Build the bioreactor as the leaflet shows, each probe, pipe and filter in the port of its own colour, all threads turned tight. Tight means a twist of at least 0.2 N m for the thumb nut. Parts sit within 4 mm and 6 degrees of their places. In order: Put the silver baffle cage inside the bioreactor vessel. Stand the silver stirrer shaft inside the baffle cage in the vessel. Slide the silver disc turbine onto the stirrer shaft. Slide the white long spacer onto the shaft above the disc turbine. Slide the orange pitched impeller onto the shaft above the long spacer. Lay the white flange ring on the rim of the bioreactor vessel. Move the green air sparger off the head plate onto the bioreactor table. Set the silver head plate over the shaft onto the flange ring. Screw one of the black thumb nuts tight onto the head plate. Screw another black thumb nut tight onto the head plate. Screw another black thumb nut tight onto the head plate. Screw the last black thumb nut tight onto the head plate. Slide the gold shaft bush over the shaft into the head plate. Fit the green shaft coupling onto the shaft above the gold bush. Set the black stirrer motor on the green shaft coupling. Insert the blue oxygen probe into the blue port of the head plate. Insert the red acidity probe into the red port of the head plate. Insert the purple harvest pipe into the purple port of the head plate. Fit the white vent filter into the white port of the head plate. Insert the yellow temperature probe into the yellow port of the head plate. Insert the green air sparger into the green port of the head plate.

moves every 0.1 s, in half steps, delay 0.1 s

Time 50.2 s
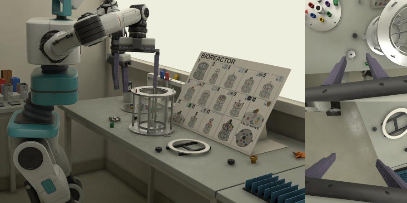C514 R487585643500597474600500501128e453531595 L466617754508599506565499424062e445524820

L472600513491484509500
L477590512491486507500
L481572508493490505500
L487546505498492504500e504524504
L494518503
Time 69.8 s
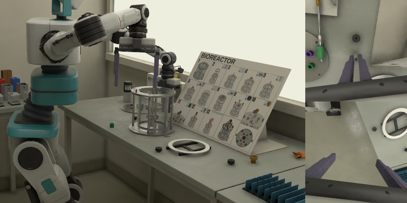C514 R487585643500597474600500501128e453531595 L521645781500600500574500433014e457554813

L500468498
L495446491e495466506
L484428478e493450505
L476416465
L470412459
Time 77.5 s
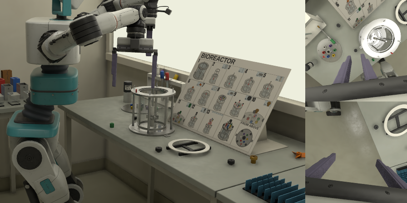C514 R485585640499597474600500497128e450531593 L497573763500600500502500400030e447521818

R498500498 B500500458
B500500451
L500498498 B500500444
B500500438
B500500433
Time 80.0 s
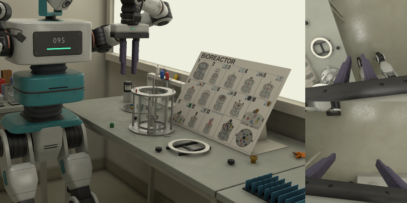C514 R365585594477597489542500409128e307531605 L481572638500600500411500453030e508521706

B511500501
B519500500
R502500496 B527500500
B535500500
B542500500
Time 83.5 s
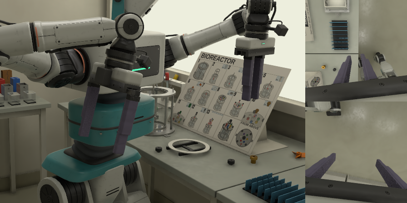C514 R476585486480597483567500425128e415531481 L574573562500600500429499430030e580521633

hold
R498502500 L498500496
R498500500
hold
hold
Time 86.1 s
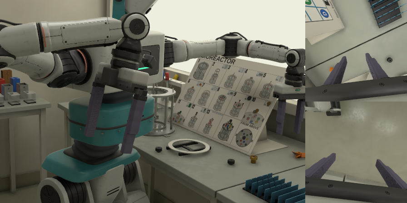C514 R478585486481597483568500427128e419531479 L626619627499600500404499471060e578549684

L557550571500514498500
L557550571500516498500
L557550569500516498500
L557550569500516498500
L555548566500516498500
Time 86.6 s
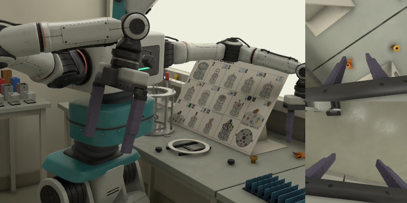C514 R478585486481597483568500427128e419531479 L642633647499600499401499485060e578553684

L546540555502514498500
L536532542502510498500
L520516522500506498500
L506504505
hold
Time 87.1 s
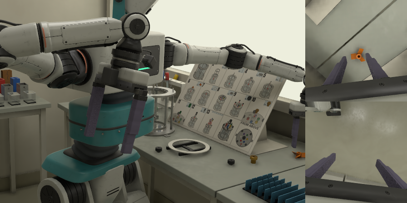C514 R478585486481597483568500427128e419531479 L651642658499600500400499495060e581558678

hold
hold
hold
L497520506
L495540510e500504498
L495548508e501508494
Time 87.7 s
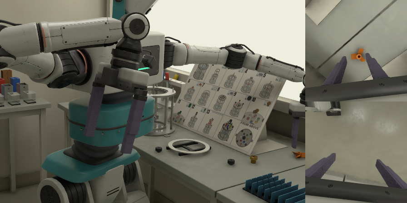C514 R478585486481597483568500427128e419531479 L651643659500600500400500495060e581559678

L498540502e503518492
L498526500
hold
hold
hold
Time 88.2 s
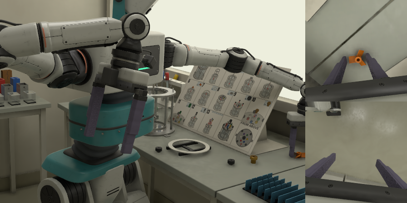C514 R478585486481597483568500427128e419531479 L650652659500600500400500495060e581561677

L500500500500500500460
L500500500500500500460
L500500500500500500460
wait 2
L500500500500500500460
L500500500500500500490
L500500500500500500490
L500488500500500500490
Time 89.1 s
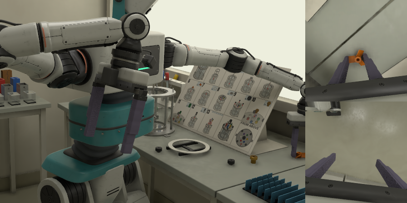C514 R478585486481597483568500427128e419531479 L650652659500600500400500495045e581561677

L500468500
L488452485
L470448461
L456446443
L447446434
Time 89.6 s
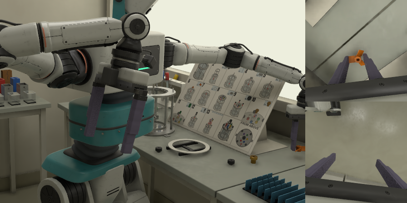C514 R478585486481597483568500427128e419531479 L647643655501600500400501495045e579557682

Re498500500 L443448431e492476515
L443448429
L445448430
L445448430
L445448430
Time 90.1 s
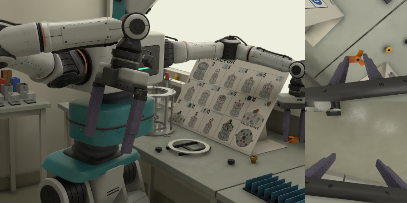C514 R478585486481597483568500427128e419531479 L632628637501600500400501495045e576551687

L445448430
L445448430
L445450432e513476471
L445448430
L445448430
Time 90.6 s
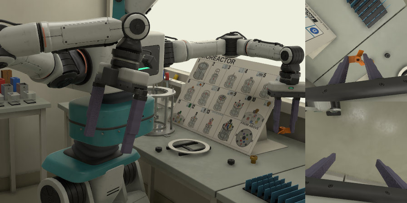C514 R478585486481597483568500427128e419531479 L617613617500600500400500495045e579547682

L445448432
L445448432
L445448430
L445448430e510466445
L445448430e506460442
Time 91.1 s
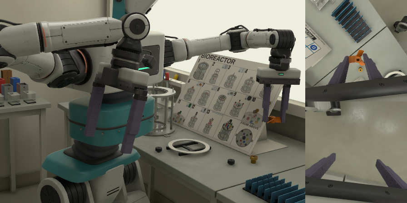C514 R478585486481597483568500427128e419531479 L602599598500600500400500495045e583541670

L447448430
L447448432
L445448432
L445448430
L445448430
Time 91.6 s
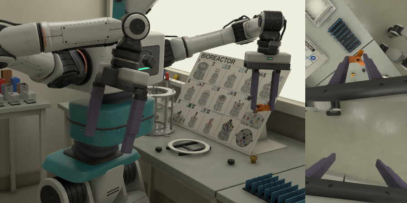C514 R478585486481597483568500427128e419531479 L586584579500600500400500495045e583531652

L451454436e485464436
L461462450e483468448
L475474469
L489490487
hold
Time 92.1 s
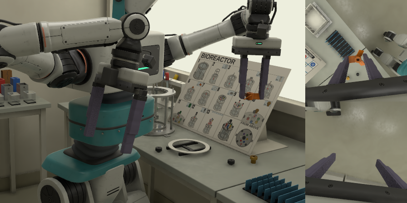C514 R478585486481597483568500427128e419531479 L574573564500600500400500495045e580523636

hold
hold
B500500495
B500500481
R498500500 B500500463
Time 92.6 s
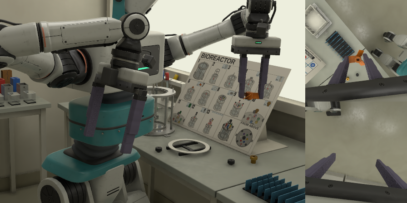C514 R477585486481597483568500426128e418531479 L574572563500600500400500495045e580523636

L498500498 B500500450
B500500444
B500500448
R500500500 L500500500 B500500460
B500500477
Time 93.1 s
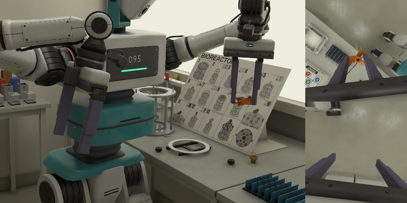C514 R455585486478597486553500415128e396531489 L564572543500600500401500513045e583523614

B498500493
R504500500 L504500502 B490500501
B480500502
R498498504 B469500500
B460500500
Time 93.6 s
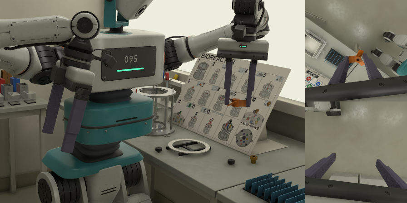C514 R449585489477597487550500413128e389531495 L560573543500600500401500517045e581523613

B452500500
B445500500
B440500500
B437500500
B435500500
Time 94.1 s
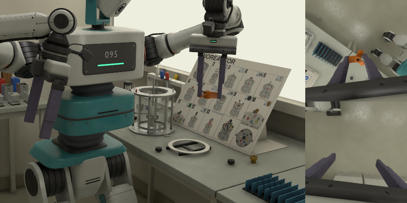C514 R431585510478597487550500413128e371531516 L542573564500600500401500517045e563523634

L500500500 B435500500
B436500500
B439500500
B444500500
B450500500
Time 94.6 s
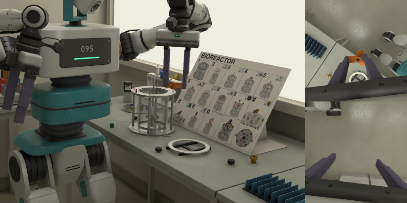C514 R407585538478597487550500413128e348531544 L518572592500600500401500517045e540523661

B458500500
B467500500
B477500500
B487500500
B496500501
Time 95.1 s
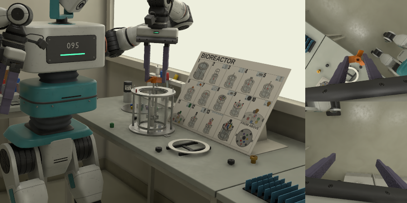C514 R393585554478597487550500413128e334531560 L504572608500600499401500517045e526523678

B500500505
B501500513
B500500522
B500500530
R502500500 B499500537
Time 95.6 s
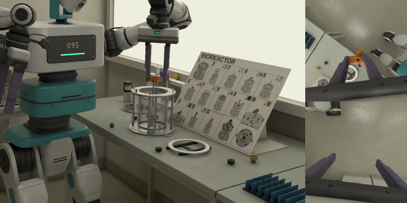C514 R398585554478597486553500415128e338531558 L506572612500600500401500513045e525523683

L502500502 B499500544
B500500550
B500500556
R502500500 B500500562
B500500567
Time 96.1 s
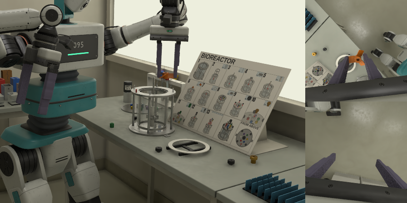C514 R419585555481597483567500426128e360531548 L516572632500600500400500495045e522523705

B500500571
B500500574
B500500577
L500500502502498500500 B500500579
B500500581
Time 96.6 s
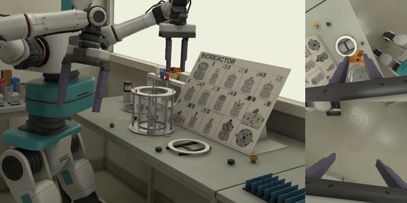C514 R452585564486597478585500448128e397531541 L524572664500600500405500468045e510523736

L500500500500500500500 B500500582
B500500581
B500500579
R500500500 B500500578
B500500575
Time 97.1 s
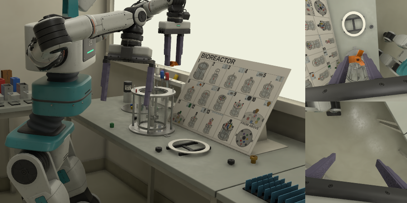C514 R484585584494597475597500477128e439531545 L522573702500600500420500440045e486523765

B500500572
B500500568
B500500563
B500500557
L500500498 B500500552
